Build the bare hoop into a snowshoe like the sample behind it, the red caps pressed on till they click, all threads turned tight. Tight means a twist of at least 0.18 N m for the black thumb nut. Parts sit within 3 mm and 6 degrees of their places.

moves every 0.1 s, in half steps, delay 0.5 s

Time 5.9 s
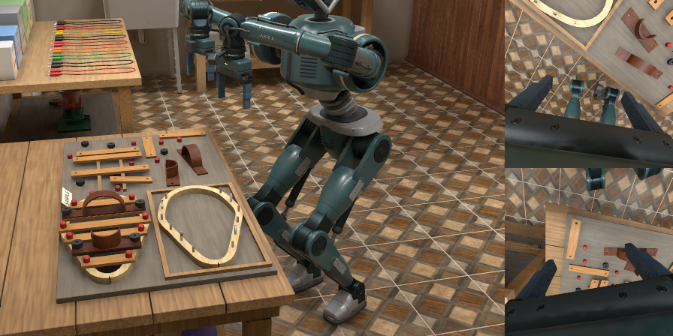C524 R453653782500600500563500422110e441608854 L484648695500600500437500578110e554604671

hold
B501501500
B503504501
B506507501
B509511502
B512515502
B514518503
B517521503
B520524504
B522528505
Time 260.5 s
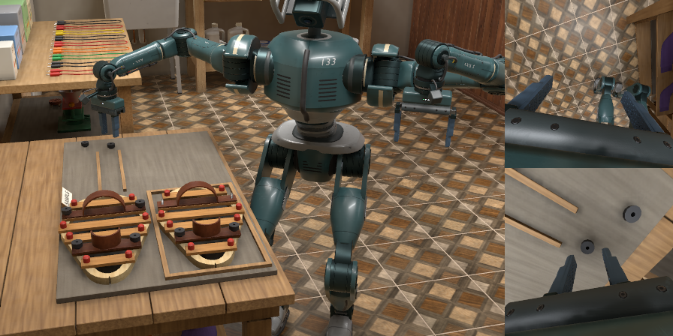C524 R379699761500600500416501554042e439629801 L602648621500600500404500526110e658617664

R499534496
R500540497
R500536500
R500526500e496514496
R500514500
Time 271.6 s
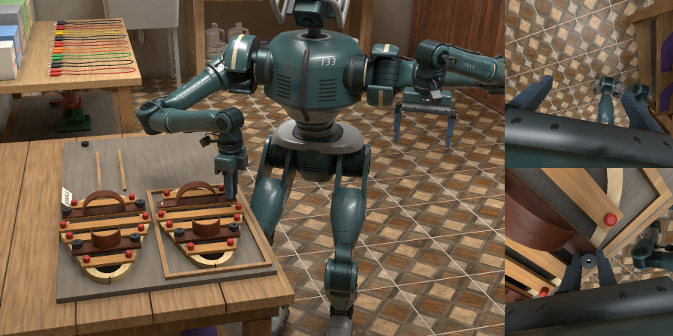C524 R482700653500600499534501594032e425660700 L602648621500600500404500526110e658617664

R500500500500408500500
R500500500499388501500
R500500500499382501500
R501500501500382500500
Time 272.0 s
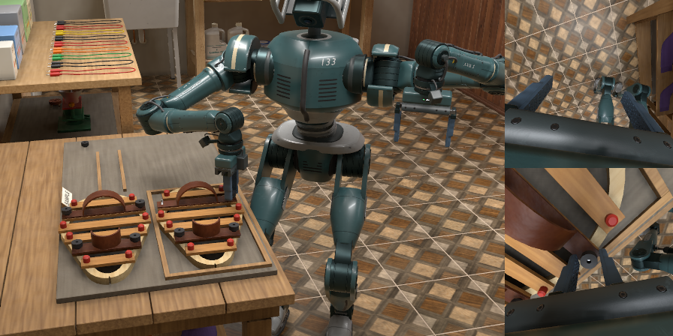C524 R482700653500600499524501597033e425660700 L602648621500600500404500526110e658617664

R500500500499380499500
R500500500497380500500
R500500500497380500500
R500500500499380501500
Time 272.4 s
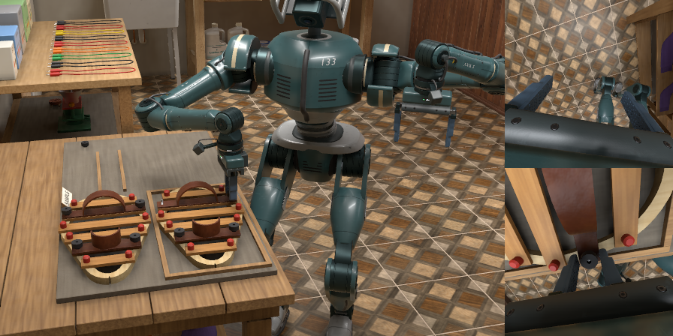C524 R482700653500600500450500587033e424657699 L602648621500600500404500526110e658617664

R500500500499382501500
R500500500499382499500
R500500500499378499500
R500500500499380501500
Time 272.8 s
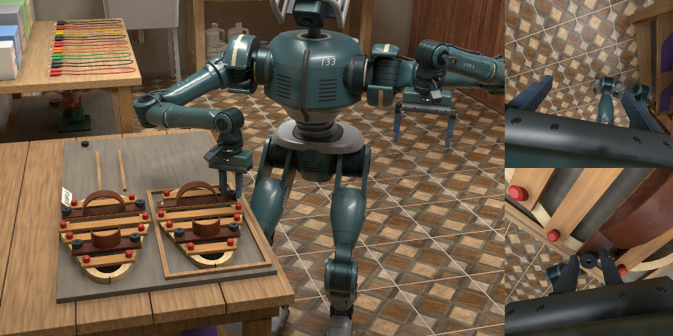C524 R482700653500600500401500515033e423654698 L602648621500600500404500526110e658617664

R500500500499380501500
R500500500499380499500e497480497
R500500500499380499500
R500500500499380501500
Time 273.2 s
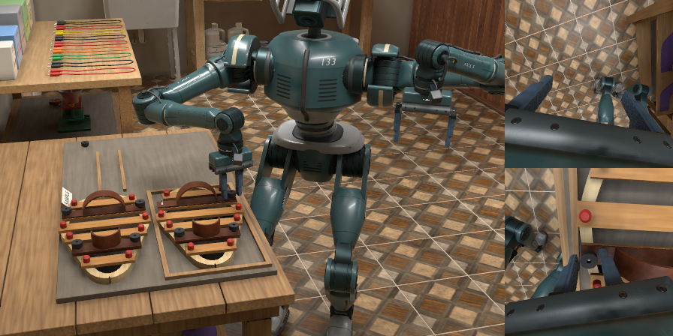C524 R482700653500600500426500433033e423651698 L602648621500600500404500526110e658617664

R500500500499380501500
R500498500500380500500
R500500500500380500500
R500500500497380500500
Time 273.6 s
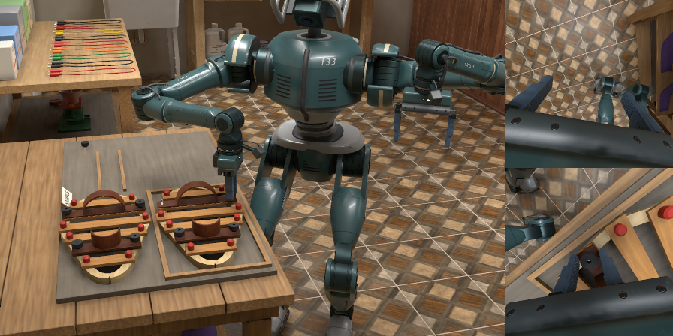C524 R482700653500600500506500400033e422647697 L602648621500600500404500526110e658617664

R501500499497380500500
R500500500499380501500
R500500500500380500500
R500500500500390500500
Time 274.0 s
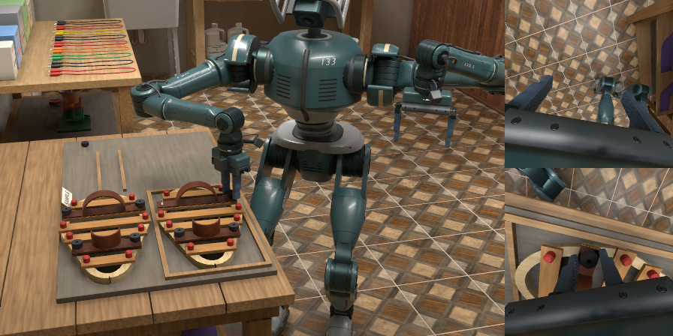C524 R482700654500600500581500442033e422645697 L602648621500600500404500526110e658617664

R500500500499412501500
R500500500499440501467
R500500500500470500500
hold
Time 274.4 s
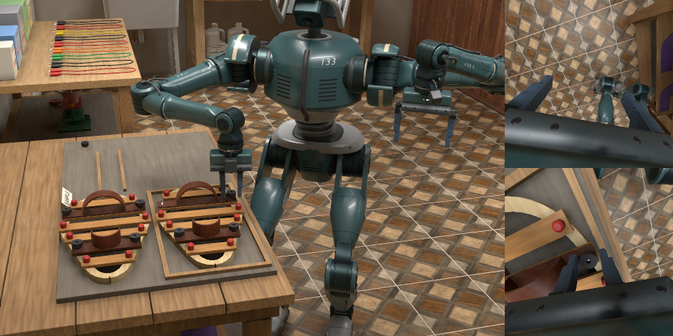C524 R482700653500600500596500527033e422644697 L602648621500600500404500526110e658617664

hold
R500500500500510500500
R500500500500534500500
R500500500501562499500
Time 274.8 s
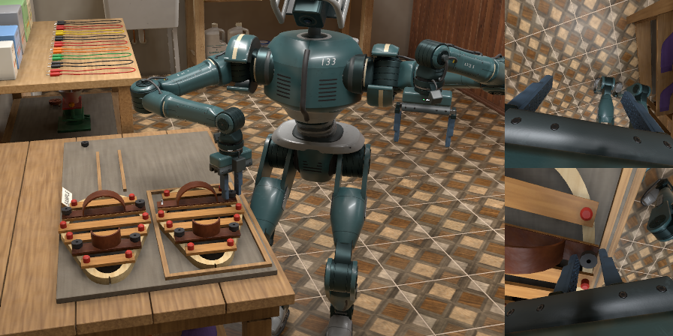C524 R482700653500600500574500568026e422643696 L602648621500600500404500526110e658617664

R500500500501592499500e500500500
R500500500501610499500
R500500500501620499500
R500500500501620499500
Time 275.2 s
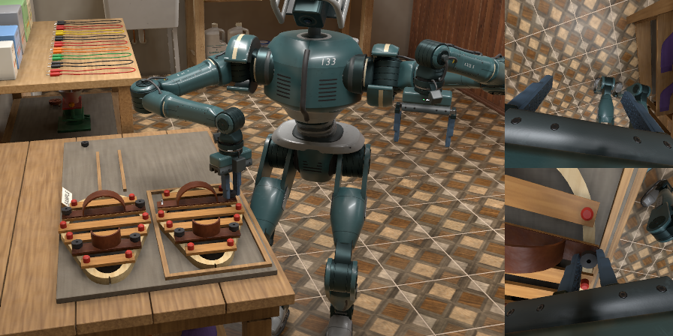C524 R482700653500600500580500560025e422643696 L602648621500600500404500526110e658617664

R500500500503622497500
R500500500503620497500
R500500500501622499500
R500500500500620500500
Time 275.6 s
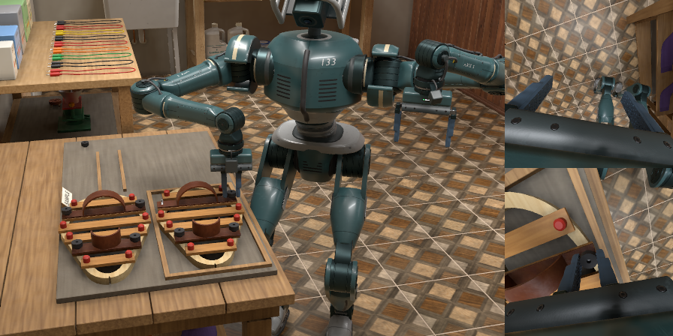C524 R482700653499600499599501488025e422644696 L602648621500600500404500526110e658617664

R500500500501618499500
R500500500501622499500
R500500500501620499500
R500500500503620500500e504508499
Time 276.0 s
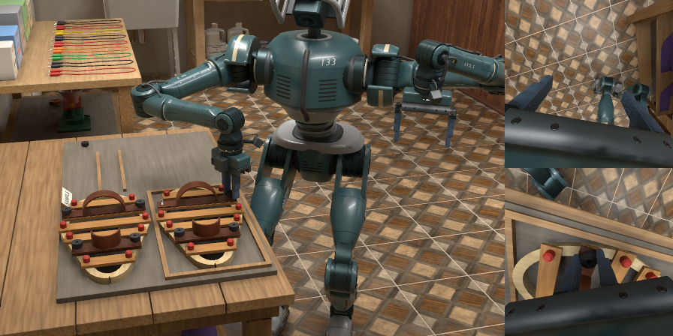C524 R482700653500600500551500414025e422647697 L602648621500600500404500526110e658617664

R500500500503620500500
R500500500503622500500
R500500500501620499500
R500500500501622499500
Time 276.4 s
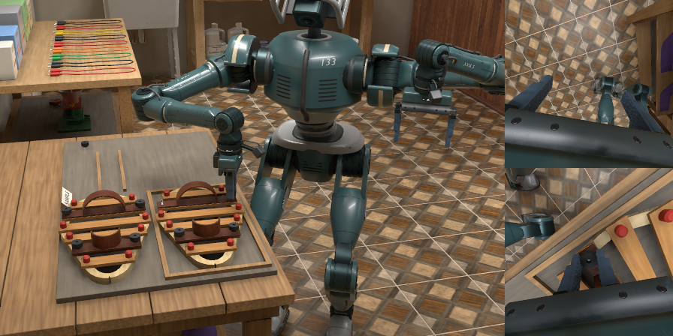C524 R482700653500600499466500406025e422650698 L602648621500600500404500526110e658617664

R500500500503620497500
R500500500503620497500e501508501
R500500500501622499500
R500500500501620499500
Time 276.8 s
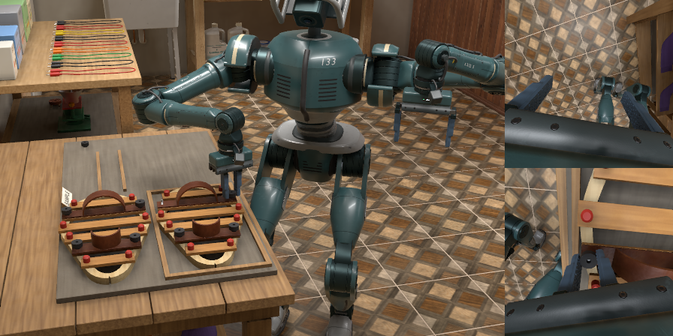C524 R482700653499600499405499468025e423652698 L602648621500600500404500526110e658617664

R500500500501620499500
R500500500501618499500
R500500500501620499500
R499500501501612499500
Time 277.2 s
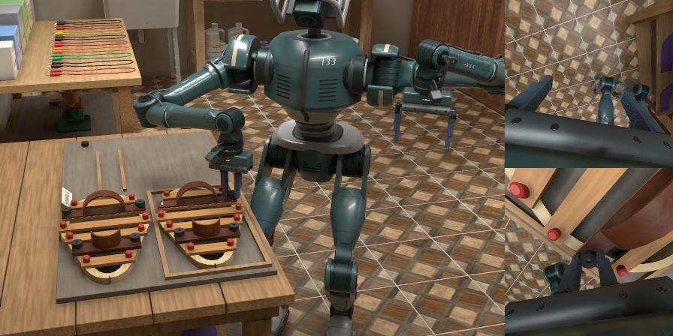C524 R482700653499600500416500554025e424655698 L602648621500600500404500526110e658618664

R499500501501586499500
R500500500503558500500
R500500500503528500500
hold
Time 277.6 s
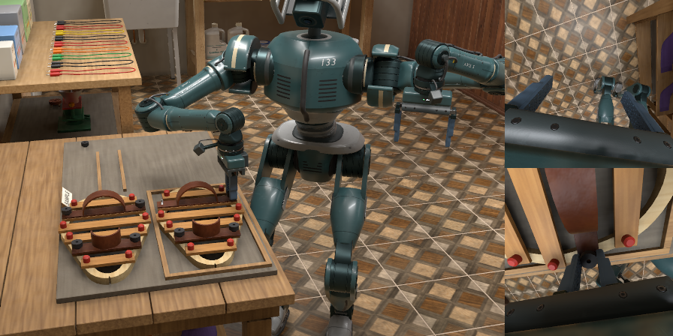C524 R482700653500600500490500599025e425659699 L602648621500600500404500526110e658617664

hold
R500500500501500499510
R500500500501500499508
hold
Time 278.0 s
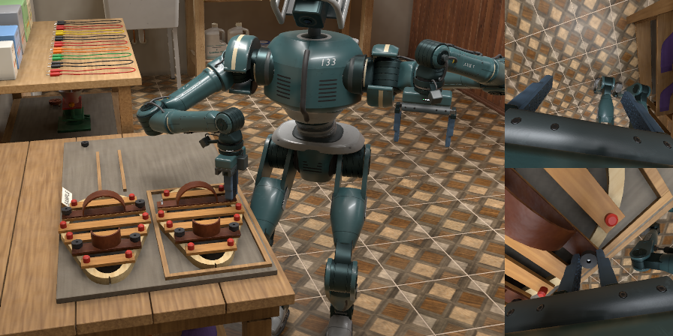C524 R482700653500600500535501594025e426661700 L602648621500600500404500526110e658617664

hold
R500500500500498500500
R500500500500480500500
R500500500500454500500
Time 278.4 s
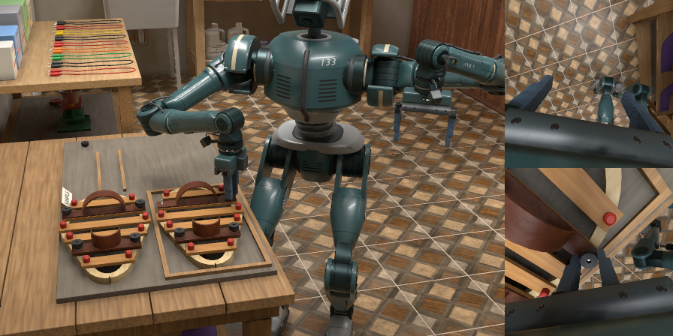C524 R482700653500600500536500593035e426661700 L602648621500600500404500526110e658617664

R500500500499424501500
R500500500497398500500
R500500500499384499500
R500500500499378501500
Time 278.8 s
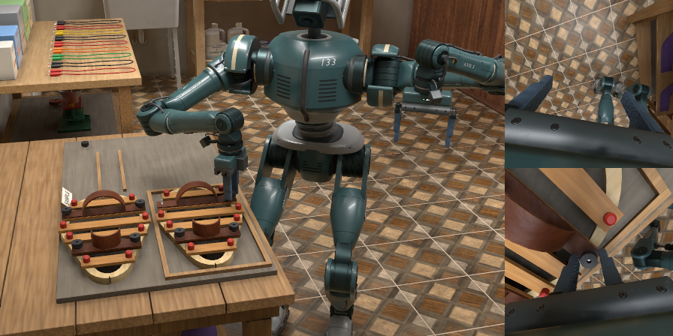C524 R482700653500600500530500595033e426661700 L602648621500600500404500526110e658617664

R500500500499380501500e493478495
R500500500497382500500
R500500500499382499500
R500500500500378500500
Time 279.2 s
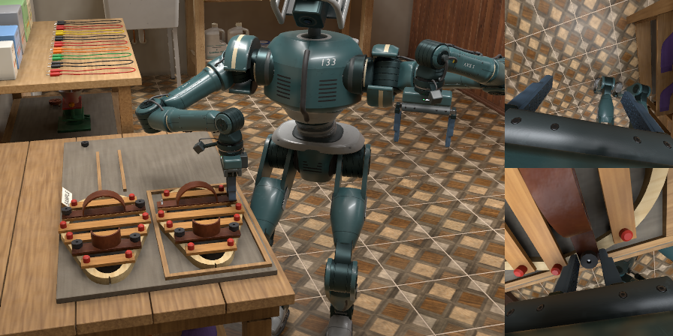C524 R482700653500600500461500592033e425658699 L602648621500600500404500526110e658617664

R499500499499380501500
R500500500497380500500
R501500501499380499500
R500500500500378500500
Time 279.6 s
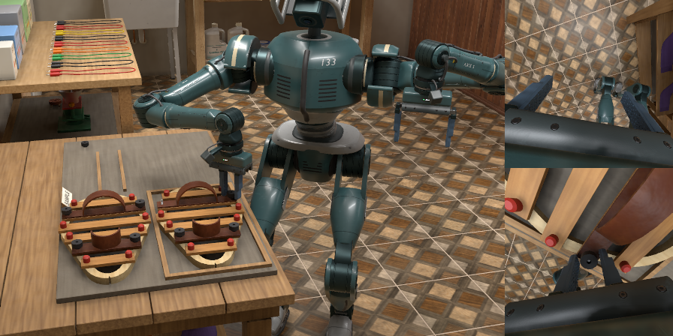C524 R482700654500600500404500528033e423654698 L602648621500600500404500526110e658618664

R500500500499380501500
R501498499497380500500
R501498499499380499500
R500500500500380500500e497482497
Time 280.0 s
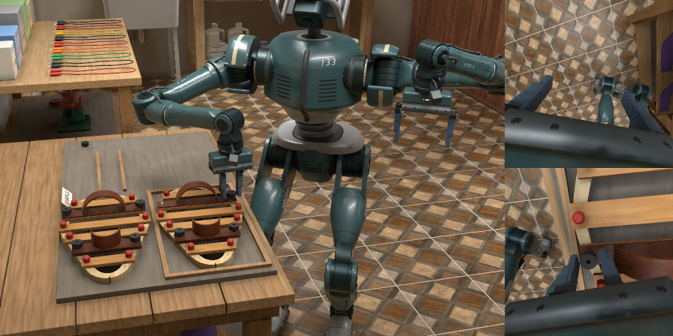C524 R482700654500600500418500442033e423651698 L602648621500600500404500526110e658617664

R500500500499382501500
R500500500497380500500
R500500500499380499500
R500500500500378500500
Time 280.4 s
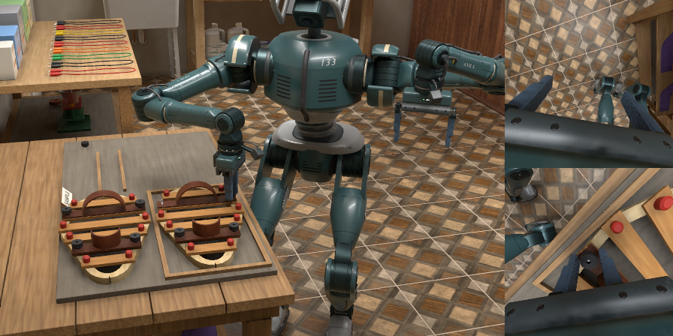C524 R482700653500600500494500400033e422649697 L602648621500600500404500526110e658617664

R500500500499382501500
R500500500499380501500
R499500501499380501500
R500500500500382500500
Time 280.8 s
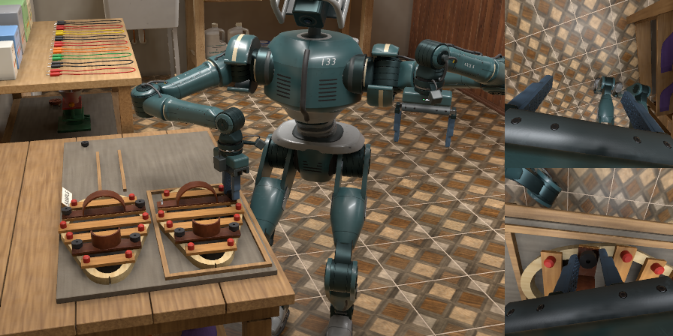C524 R482700653500600500574500433033e422646697 L602648621500600500404500526110e658617664

R500500500500400500500
R500500500500424500467
R500500500500458500500
hold
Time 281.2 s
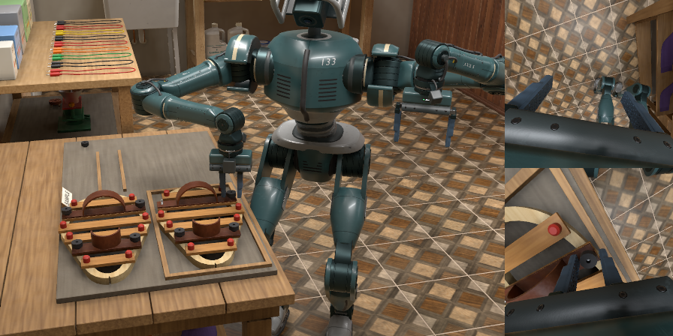C524 R482700653500600500599500516033e422644697 L602648621500600500404500526110e658617664

hold
hold
R500500500500520500500
R500500500500546500500
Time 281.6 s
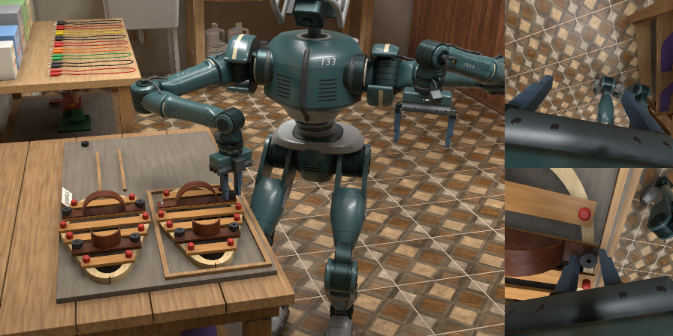C524 R482700654500600500575500567025e422643696 L602648621500600500404500526110e658617664

R500500500500578500500e499500501
R500500500500602500500
R500500500500616500500
R500500500501620499500
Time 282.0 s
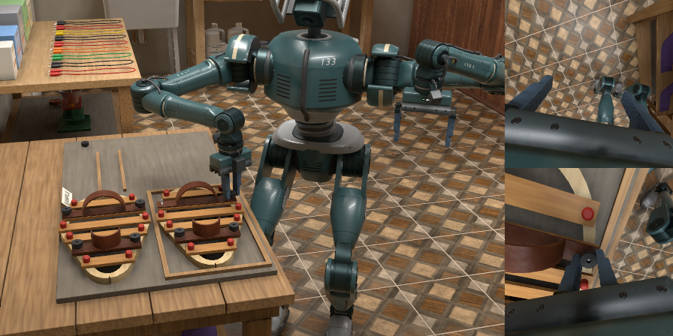C524 R482700654500600500577500563024e422643696 L602648621500600500404500526110e658617664

R500500500501620499500
R500500500501620499500
R501500499501618499500
R501500499501622499500
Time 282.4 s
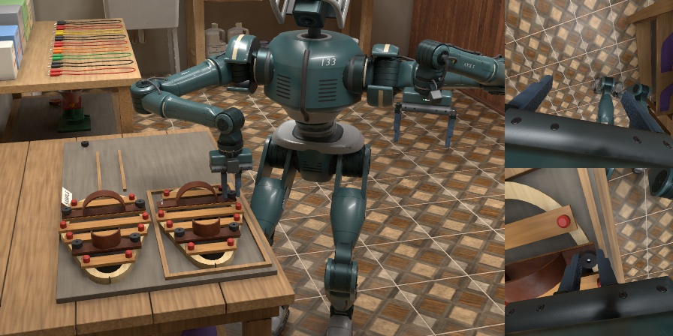C524 R482700653500600500600500498024e422644697 L602648621500600500404500526110e658617664

R500500500501620499500e501506501
R500500500503622500500
R500500500503620500500
R500500500501620499500
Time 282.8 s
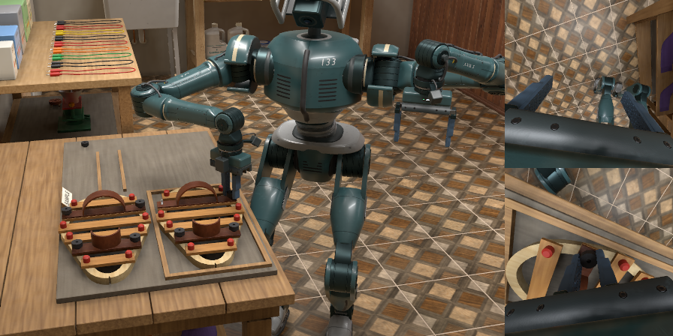C524 R482700653500600500561500421024e422647697 L602648621500600500404500526110e658617664

R500500500501620499500
R500500500503620500500
R500500500503622500500
R500500500501620499500
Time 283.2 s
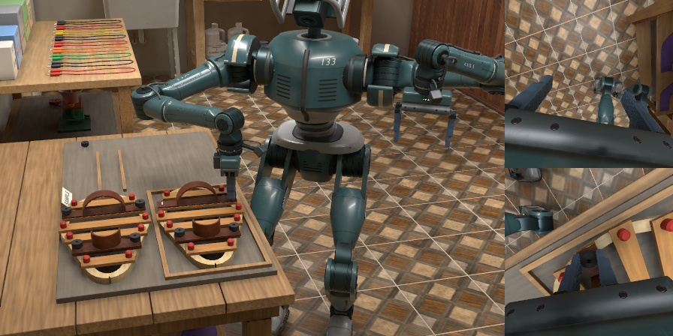C524 R482700653500600500476500403024e422649697 L602648621500600500404500526110e658617664

R500500500501622499500e500506503
R500500500501622499500
R500500500501620499500
R499500499501622499500
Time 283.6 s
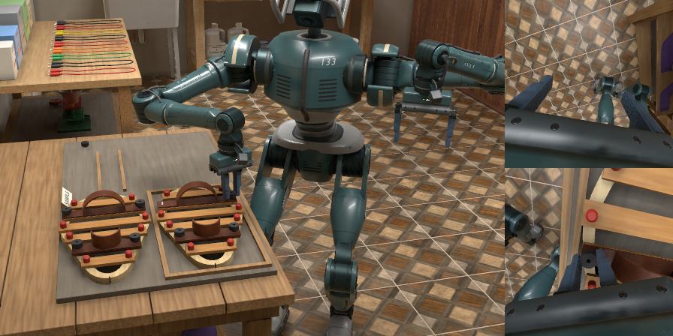C524 R482700653499600500410499457024e423652698 L602648621500600500404500526110e658617664

R499500499501622499500
R499500499500620500500
R500502500501620501500
R499502501503618500500
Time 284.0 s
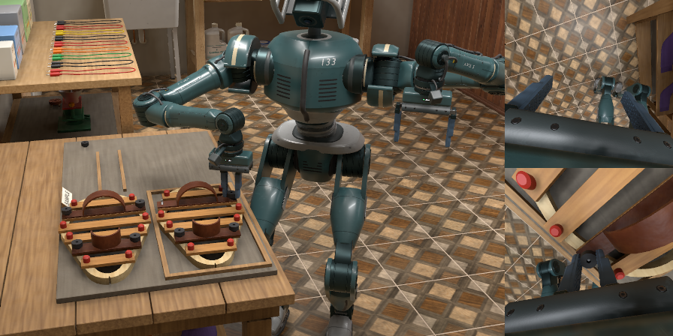C524 R482700653500600500410500544024e424654698 L602648621500600500404500526110e658617664

R499502501503600500500
R499502501503576500500
R499502501503544500500
hold
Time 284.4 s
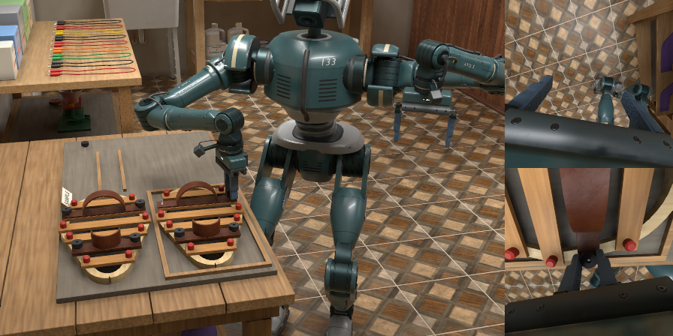C524 R482700653500600500479500598024e425658699 L602648621500600500404500526110e658617664

hold
R499502501500500500510
R499502501500500500509
R500500500
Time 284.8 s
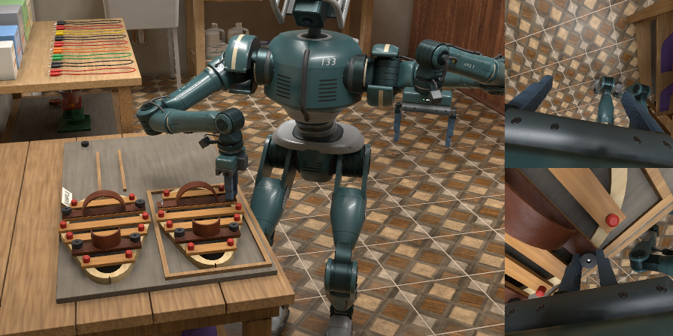C524 R482700653500600500535500594024e426661700 L602648621500600500404500526110e658617664

hold
R501498499501498499500
R500500500500480500500
R500500500500454500500
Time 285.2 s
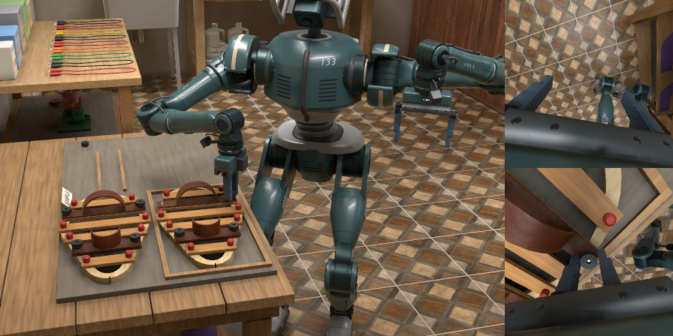C524 R482701653500600499536501593033e426661700 L601648621500600500404500526110e658617664

R500500500499422501500
R500500500497396500500
R500500500499382499500
R500498500500380500500
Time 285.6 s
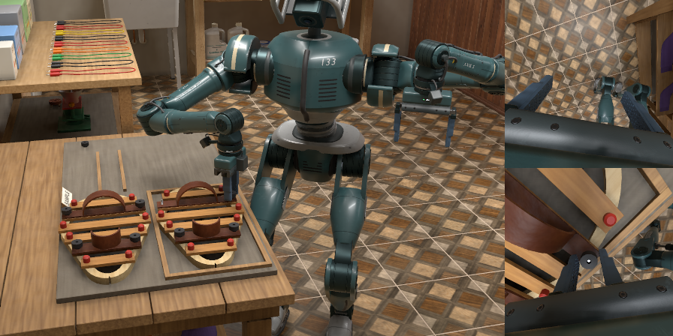C524 R482701653500600500531500595033e426660700 L602648621500600500404500526110e658617664

R500500500499380501500
R500500500497380500500
R500500500499380499500
R500500500499382499500e495478497
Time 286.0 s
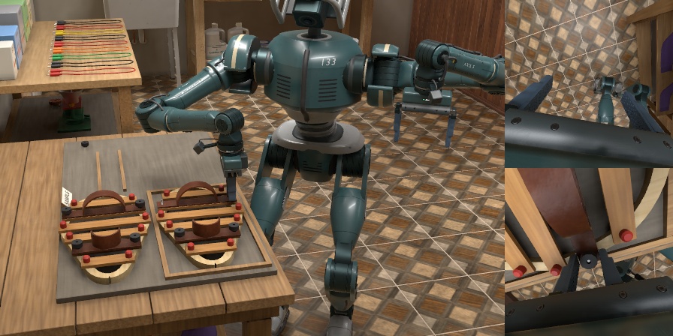C524 R482701653500600500462500592033e424658699 L602648621500600500404500526110e658617664

R500500500497380500500
R500500500497380500500
R500500500499378501500
R501500499499378501500
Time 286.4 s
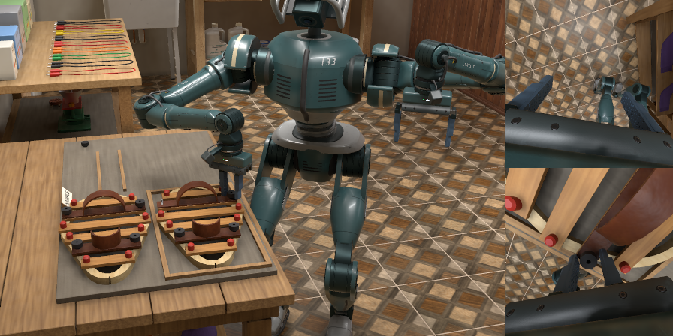C524 R482701653500600500404500528033e424654699 L602648621500600500404500526110e658617664

R503500500500380500500
R500500500499380499500
R500500500497378500500
R500500500497382500500
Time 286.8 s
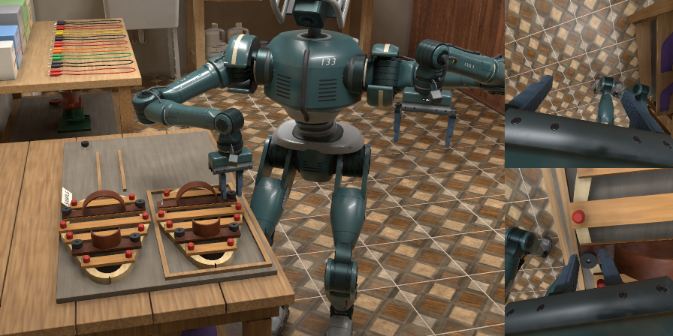C524 R482701653500600500418500443033e423651698 L602648621500600500404500526110e658617664

R500498500500400500500
R499500501500424500467
R500500500500458500500
R500500500500484500500
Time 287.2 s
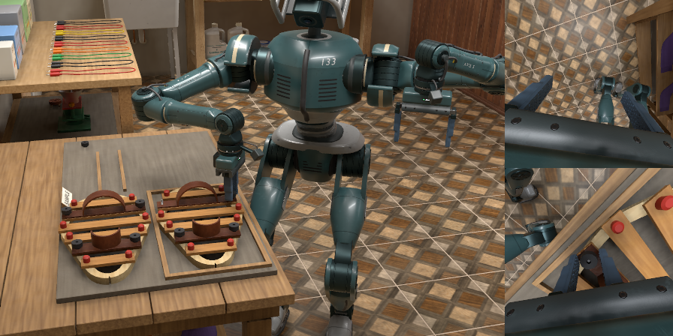C524 R482701653500600500494500400033e422648698 L602648621500600500404500526110e658617664

hold
R500500500500502500500
R500500500500520500500
R500500500500544500500
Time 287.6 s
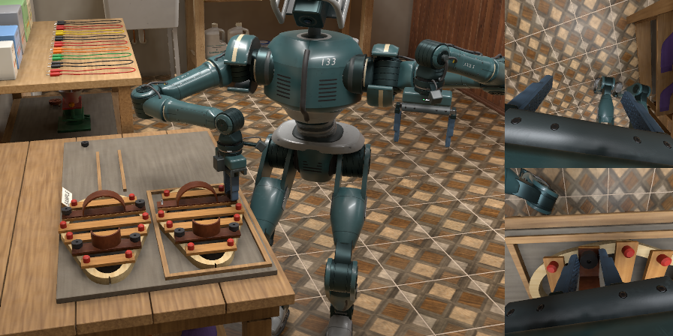C524 R482701654500600500549500413024e422647697 L602648621500600500404500526110e658617664

R500500500500574500500
R500500500500600500500e501506501
R500500500503614500500
R500500500503618500500
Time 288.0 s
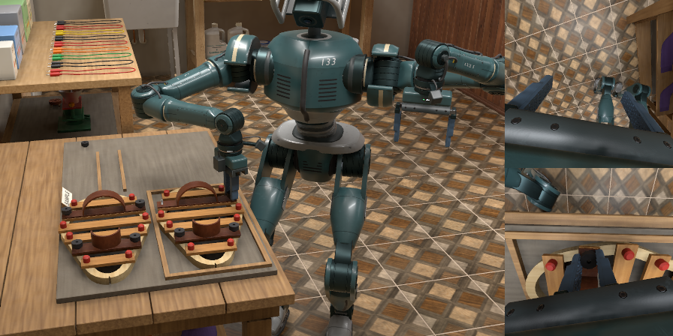C524 R482701654500600500545500411023e422647697 L602648621500600500404500526110e658617664

R500500500501618499500
R500500500501616499500
R500500500503614497500
R500500500503616497500e501506501
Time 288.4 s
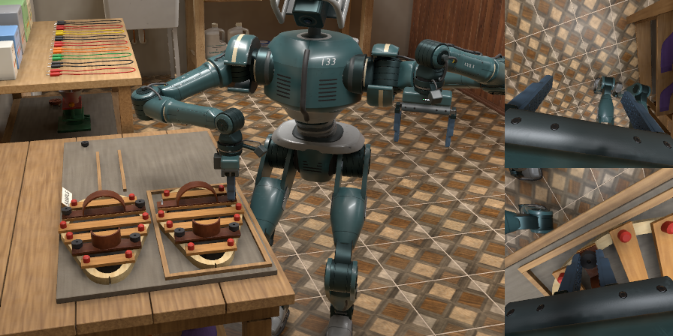C524 R482701653500600500480500402023e422649698 L602648621500600500404500526110e658617664

R500500500503616497500
R500500500503616497500
R500500500501596499500
R500500500501574499500
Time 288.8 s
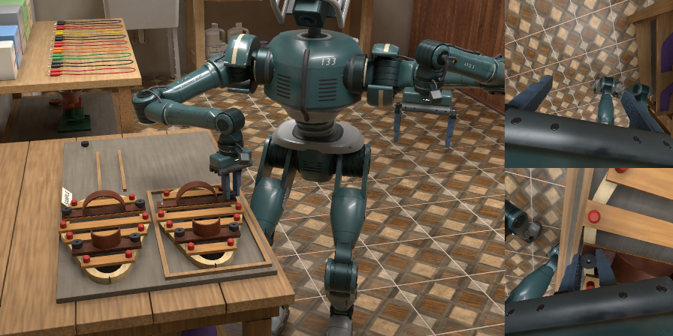C524 R482701653500600499412499453023e423652698 L602648621500600500404500526110e658617664

R500500500501544499500
R500500500501518499500
hold
hold
